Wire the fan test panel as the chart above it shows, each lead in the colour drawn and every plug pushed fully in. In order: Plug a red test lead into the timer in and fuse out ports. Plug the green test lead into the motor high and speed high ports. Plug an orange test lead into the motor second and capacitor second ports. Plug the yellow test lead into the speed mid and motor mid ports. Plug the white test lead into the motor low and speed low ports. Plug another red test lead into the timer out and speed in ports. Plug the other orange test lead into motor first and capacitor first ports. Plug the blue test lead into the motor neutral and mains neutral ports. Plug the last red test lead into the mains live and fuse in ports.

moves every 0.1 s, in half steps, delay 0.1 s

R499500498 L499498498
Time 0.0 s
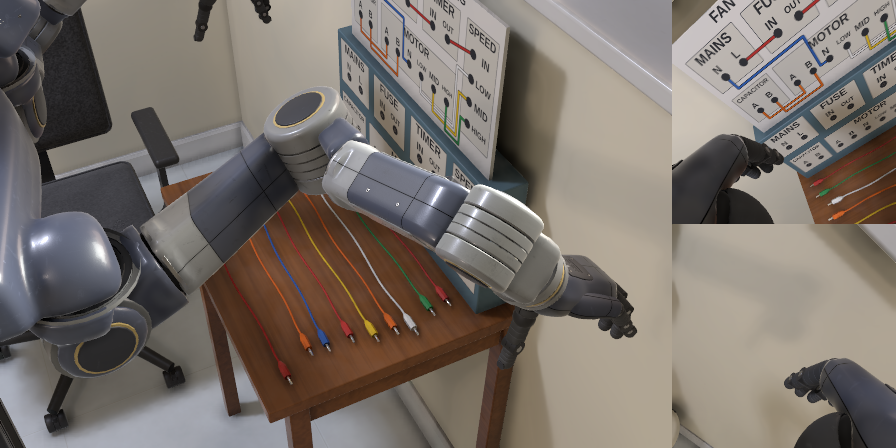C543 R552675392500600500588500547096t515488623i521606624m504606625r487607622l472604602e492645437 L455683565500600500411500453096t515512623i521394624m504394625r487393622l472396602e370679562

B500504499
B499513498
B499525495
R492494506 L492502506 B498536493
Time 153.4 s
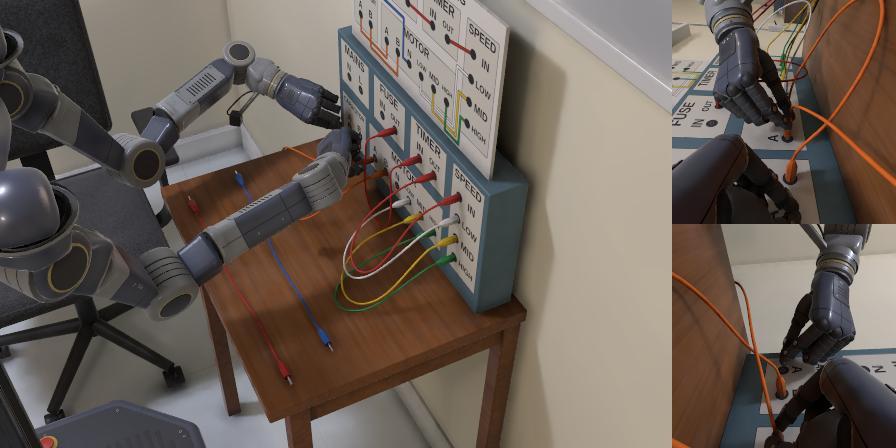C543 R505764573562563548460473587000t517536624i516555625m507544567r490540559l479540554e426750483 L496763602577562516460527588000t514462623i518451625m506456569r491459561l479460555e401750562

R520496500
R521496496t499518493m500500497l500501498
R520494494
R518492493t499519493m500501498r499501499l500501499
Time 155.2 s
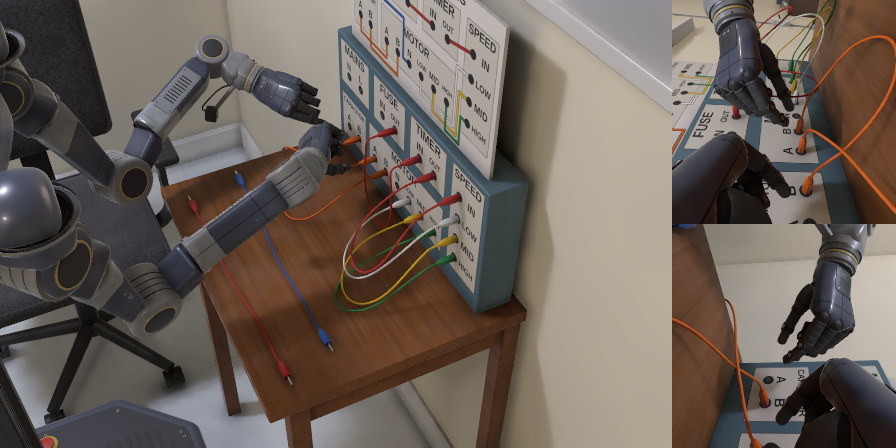C543 R494756565565562544463476590010t516529624i516565625m507543566r490540559l478541554e416756477 L484755598572565525449526582015t514474624i515432626m506456574r490460566l479460558e393757554

R441488470495506496500m499500507l501498504 L480488485497464507500
R446480464495506496500r500500502l501499504 L481490488497464507500t501499501
R453470452495508496500m500501503r500500502 L484496491496464509500
R467456436495508496500m500501502r500500502 L489502495496466509500
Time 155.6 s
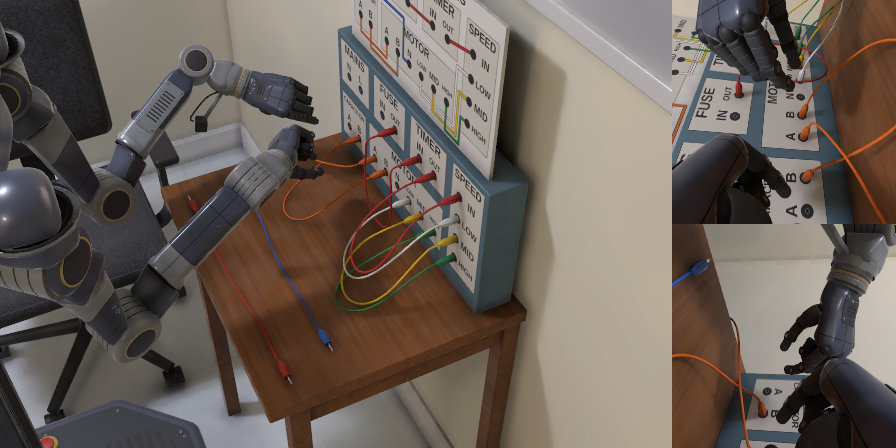C543 R482751557570561538467480592011t516529624i516565625m506543573r490540563l479539559e409761469 L479754596559570541427524564014t515473625i515433626m506456574r490460566l478461559e386761547

R482446420495506496500t499500501r500500502 L492506499497466507500t500499500
R500450410493506495500r500500502e497504488 L492510503497466507500
R514460408493506495500e501502492 L493510506497464507500
R526474411495506496500e506502492 L493512506497464507500
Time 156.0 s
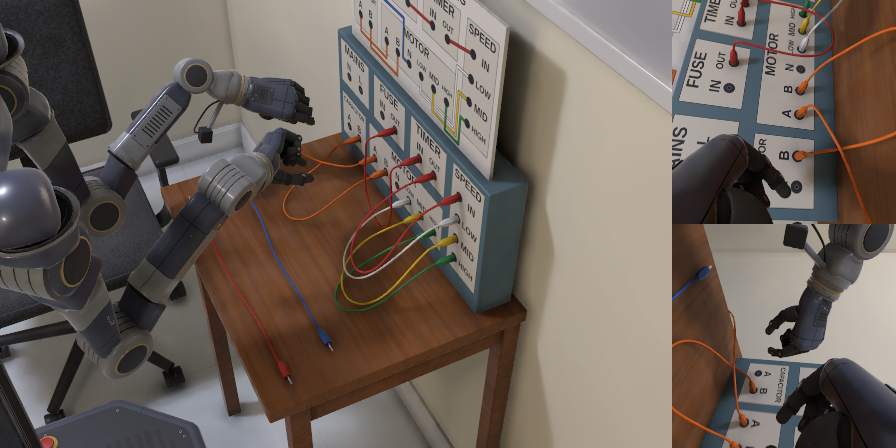C543 R482741538574559533470485594011t515528625i516565625m506544574r490540565l479539559e407762464 L477757597542574552411521541013t515472625i515433626m506456574r490460566l478461559e383762543

R534486412495508496500 L494512504496464509500
R537492414493508495500 L493512506496462509500
R539492415493508495500 L493512506497462507500
R539492415495508496500 L493512506497464507500
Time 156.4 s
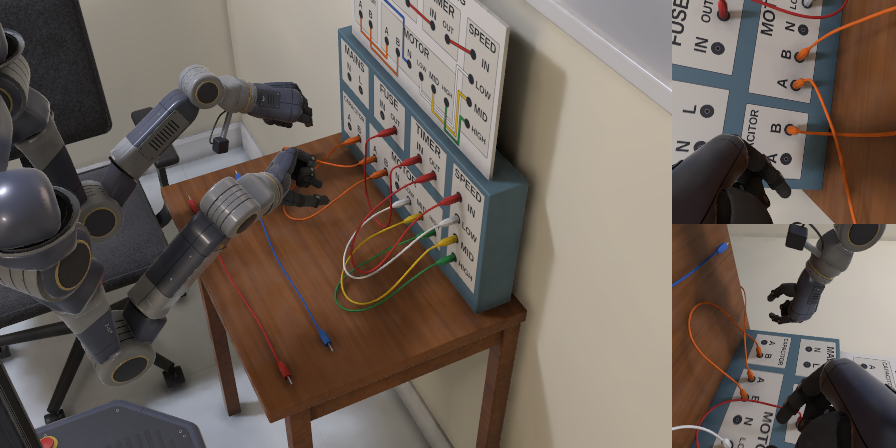C543 R490738519577558526475490596011t515528625i516565625m506544574r490540566l479539559e409763462 L475760599521578559402516514013t515472625i515433626m506456574r490460566l478461559e383762541

R537492416495506496500 L492512508496464509500
R537492416493506495500 L492512508496462509500
R537492416493508495500 L492512508496462509500
R539494415495508496500e528492512 L492514509496464509500e532486486
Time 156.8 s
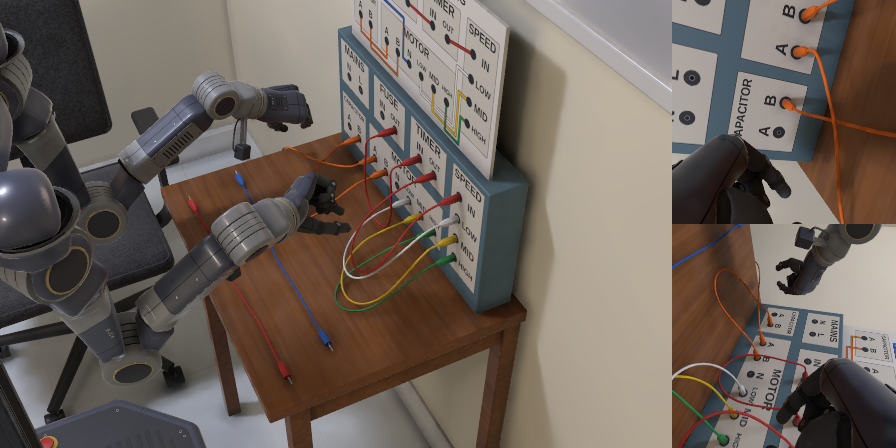C543 R499737500581556520480494598011t515528625i516565625m506544574r490540566l479539559e414762462 L473763601499581559401509486013t515472625i515433626m506456574r490460566l478461559e388761539

R538496416495508496500e533490514 L493512510496464509500
R539498421495508496500e535490509 L494512508496464509500
R541502426495508496500 L493512510497466507500
R534504441494506498500 L494510508498472506500
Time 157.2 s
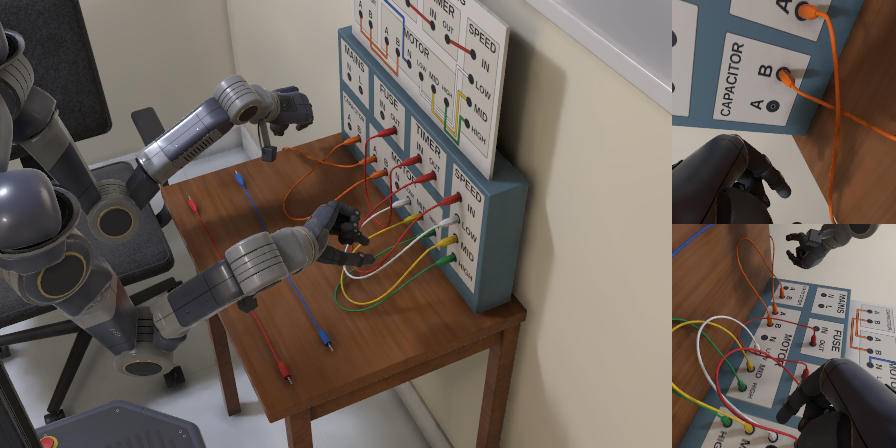C543 R507736484583554514485497599011t515528625i516565625m506544574r490540566l479539559e419761463 L471766603481582554407503462013t515472625i515433626m506456574r490460566l478461559e394758537

R523504458496504498500 L494506504498480506500
R510500478 L495502502
R501498494 L497500501
hold
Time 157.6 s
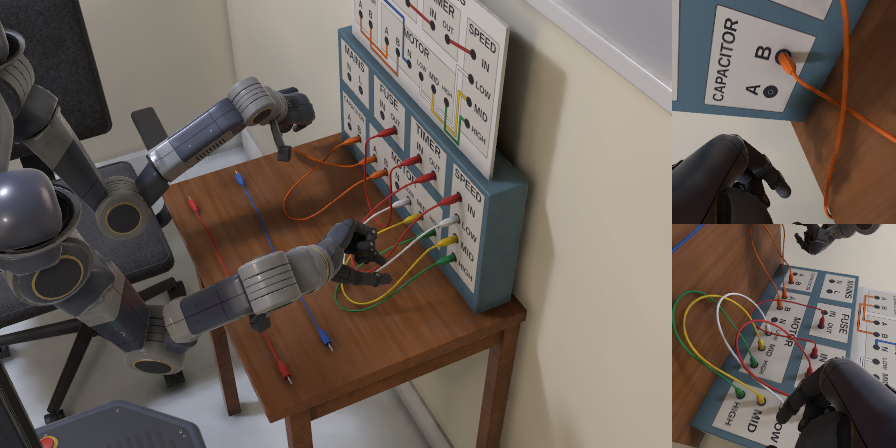C543 R511737476584553512487499599011t515528625i516565625m506544574r490540566l479539559e424760463 L470767604472582550413500451013t515472625i515433626m506456574r490460566l478461559e398756536

hold
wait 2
R499500502 L497498501
hold
hold
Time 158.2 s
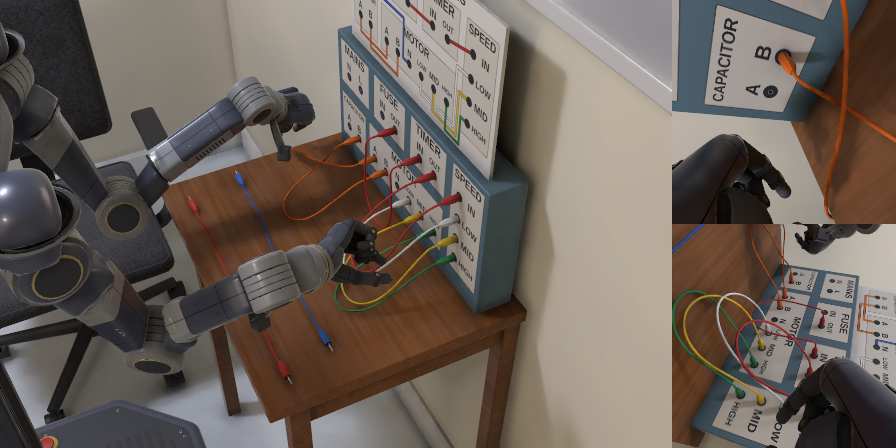C543 R511737477584553511487500599011t515528625i516565625m506544574r490540566l479539559e424760463 L470767604472582550412500452013t515472625i515433626m506456574r490460566l478461559e398756536

hold
L498516499500498500500
L498530499500496500500
L500536500500496500500
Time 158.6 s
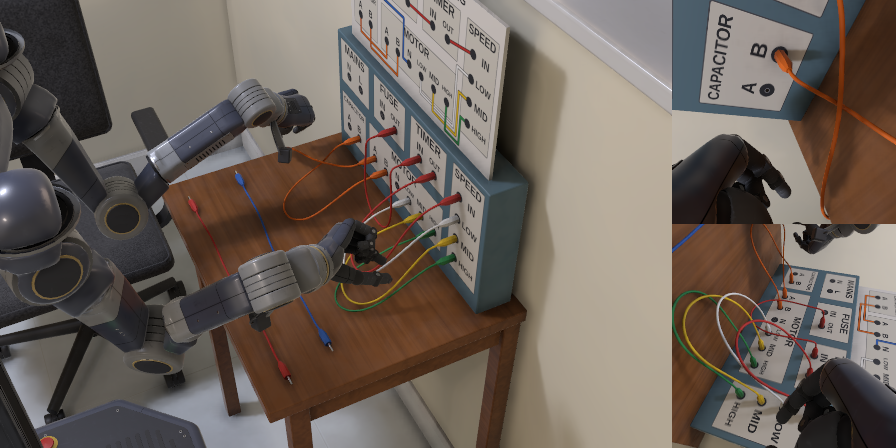C543 R511737477584553511487500599011t515528625i516565625m506544574r490540566l479539559e424760463 L470770604471582550413500451013t515472625i515433626m506456574r490460566l478461559e397756536

L500536500
L498534499501498498500
L498530499501496498500
L498518499
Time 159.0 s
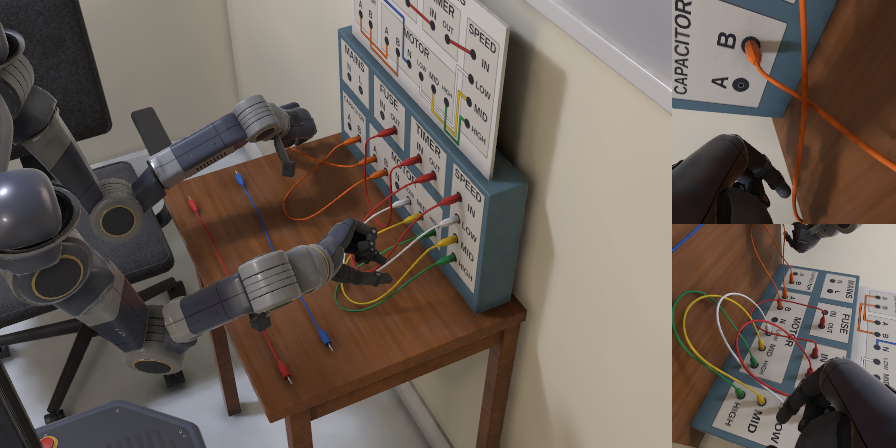C543 R511737477584553511487500599011t515528625i516565625m506544574r490540566l479539559e424760463 L470778604471582549414500448013t515472625i515433626m506456574r490460566l478461559e395758536

hold
hold
Lt500494500i500506500
hold
Lt500494500i500507500
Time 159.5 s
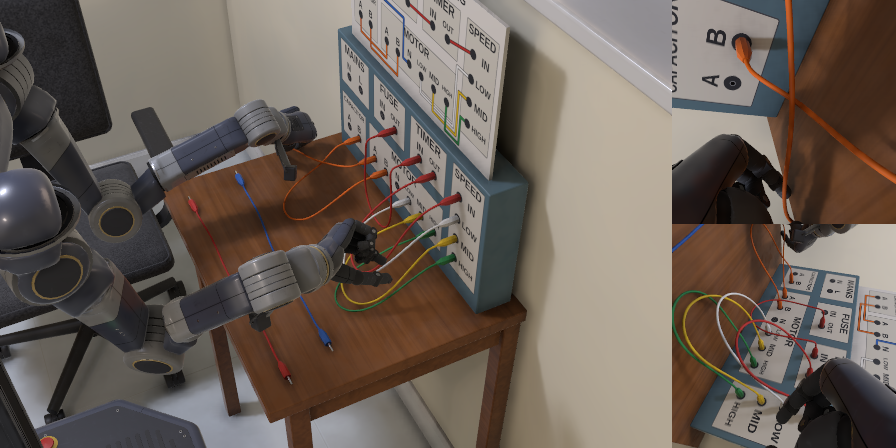C543 R511737477584553511487500599011t515528625i516565625m506544574r490540566l479539559e424760463 L470779604470582549415500448007t515468625i515436626m506456574r490460566l478461559e394758536

Lt500495500i501508500
Lt500495500i501508500
Lt500495500i501509499
Lt500495500i501508499
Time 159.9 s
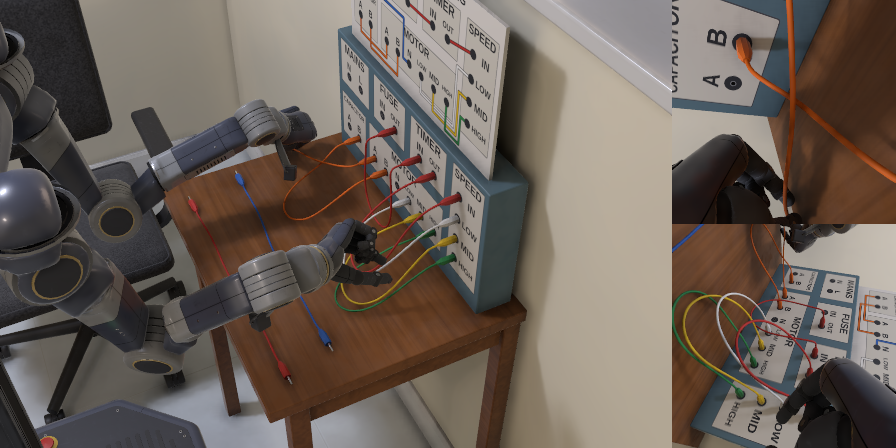C543 R511737477584553511487500599011t515528625i516565625m506544574r490540566l479539559e424760463 L470779604471582549415500448000t515463625i516442627m506456574r490460566l478461559e394758536

Lt500494500i501509498
Lt500493500i501507498
Lt500493499
Li501503499
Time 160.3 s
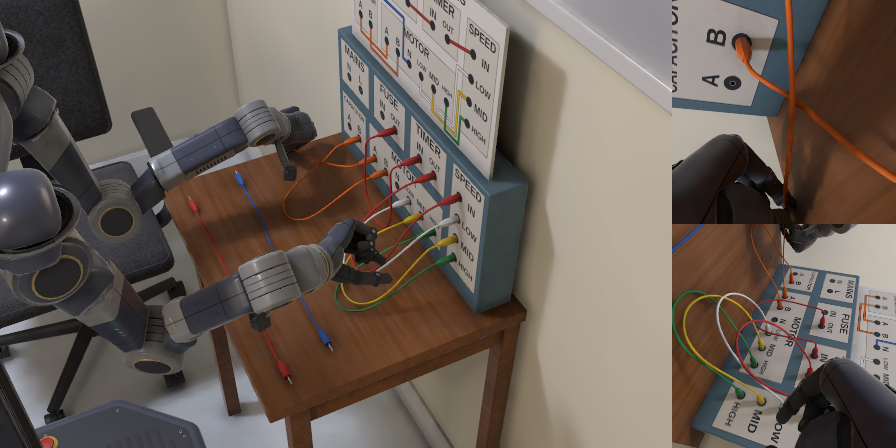C543 R511737477584553511487500599011t515528625i516565625m506544574r490540566l479539559e424760463 L470779604470582549415500448000t515460626i516447626m506456574r490460566l478461559e394758536

Lt501490497i502511497m500500499r500499499
Lt501488496i502511496m500500497r500500497l501500497
hold
Lt501488496i502513495m500500497r500500497
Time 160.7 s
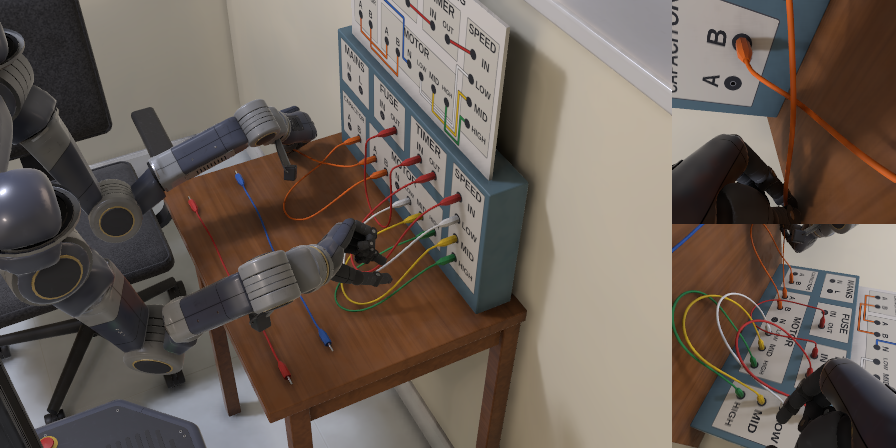C543 R511737477584553511487500599011t515528625i516565625m506544574r490540566l479539559e424760463 L470779604470582549415500448000t515459625i517447626m506456572r490460563l479461557e394758536

Lt501486496i502514495m500500497r500500497l500500498
Lt501485495i502515494m500500497r500500497l500500498
Lt502483494i503517493m500500497r500500497l500499498
Lt502485495i503516494m500500497r500499497l501499498
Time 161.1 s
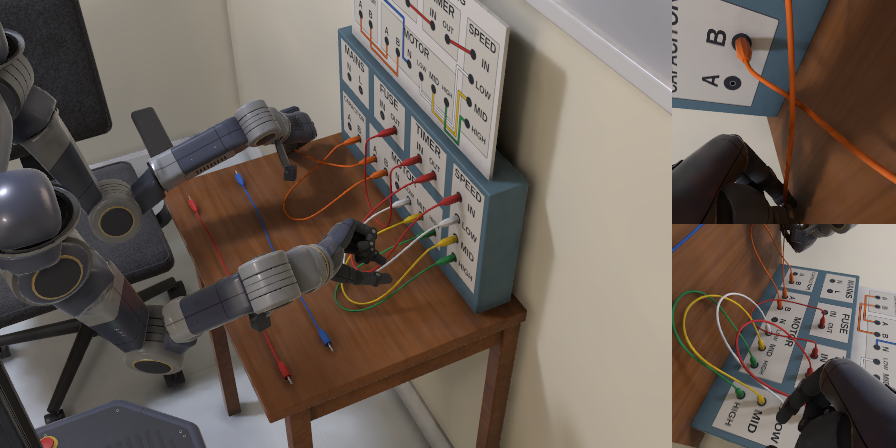C543 R511737477584553511487500599011t515528625i516565625m506544574r490540566l479539559e424760463 L470779604470582549415500448000t514458626i516447626m506456568r490460560l479460555e394758536

Lm500500497l500499498
L498494499m500500497r500499498l500499498
L500486496500504500500t501483494i502518493m500500497
L500480496500506500500t501484495i502516494m500499498r500499498l500499499
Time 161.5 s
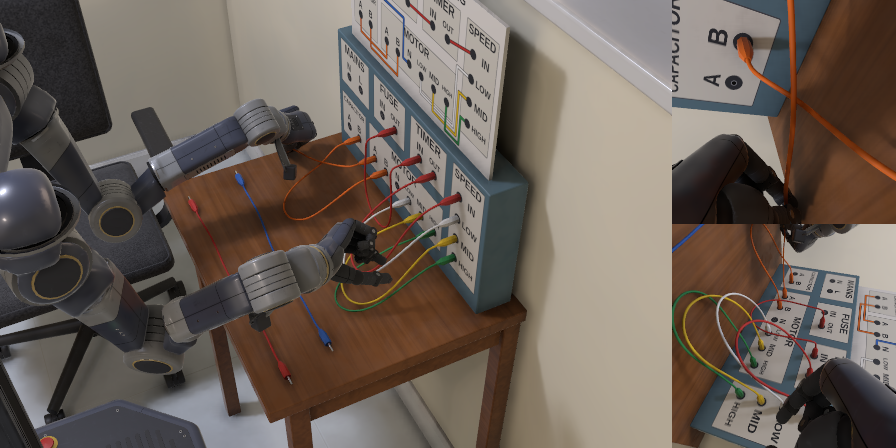C543 R511737477584553511487500599011t515528625i516565625m506544574r490540566l479539559e424760463 L470778604471582549414500448000t515458626i518448626m507456565r490459558l478459552e394758536

L500480496500504500500t500490497i499510496
L500484496500502500500t500491497i496507497m500499500r499498500
L499490497t501490497i498510496m500500501r499499501
Lt503489497m500500502l500501501
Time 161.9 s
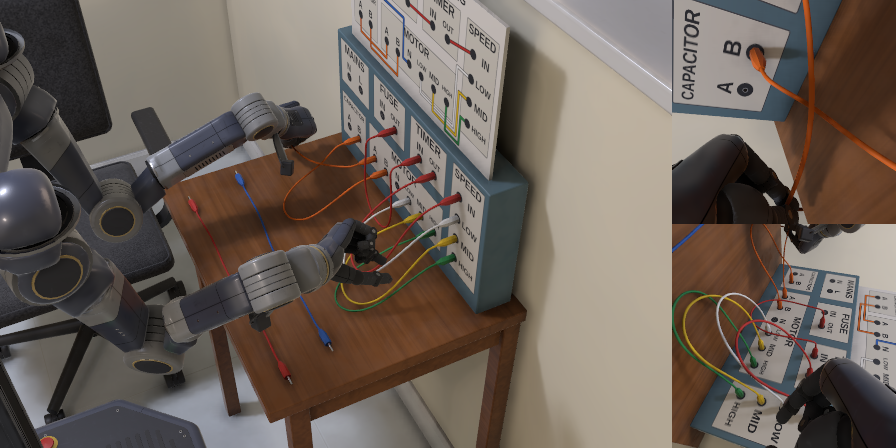C543 R511737477584553511487500599011t515528625i516565625m506544574r490540566l479539559e424760463 L471775603472582550413500451000t513458625i518450625m507455563r490458557l478458551e395758536

hold
Lt503488497
hold
hold
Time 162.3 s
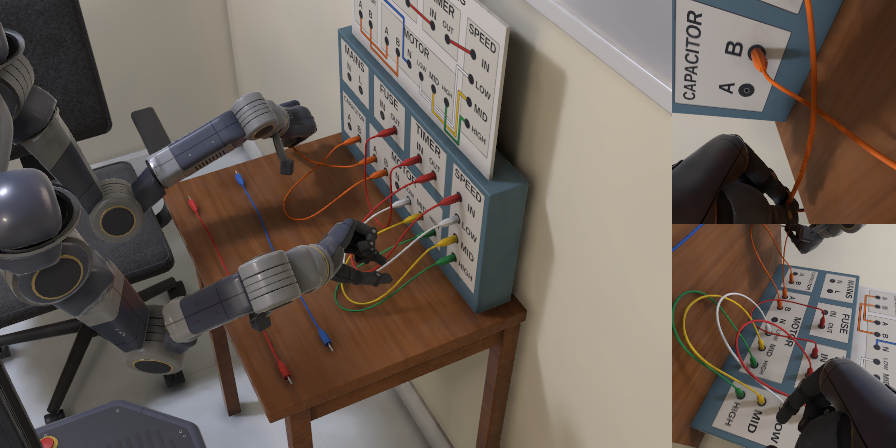C543 R511737477584553511487500599011t515528625i516565625m506544574r490540566l479539559e424760463 L471774603472582550413500451000t512458626i518450625m506455565r490458558l478459552e395758536

hold
hold
hold
hold
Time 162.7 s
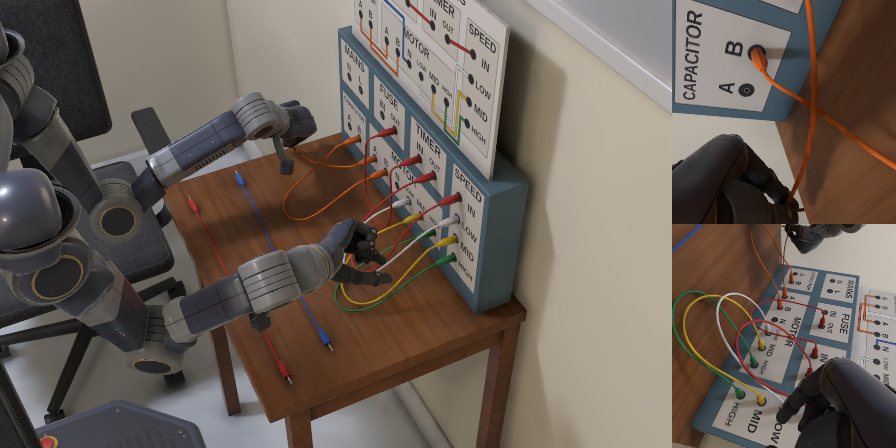C543 R511737477584553511487500599011t515528625i516565625m506544574r490540566l479539559e424760463 L471774603472582550413500451000t512458626i518450625m506455565r490458558l478459552e395758536

hold
hold
hold
hold
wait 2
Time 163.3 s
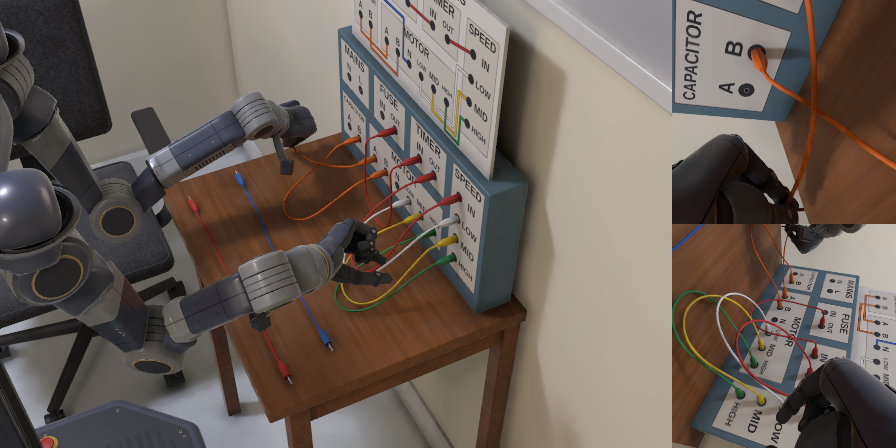C543 R511737477584553511487500599011t515528625i516565625m506544574r490540566l479539559e424760463 L471774603472582550413500451000t512458626i518450625m506455565r490458558l478459552e395758536

L497478492500502500500
L496458483500504500500
L497446477500506500500
L495444476500506500500
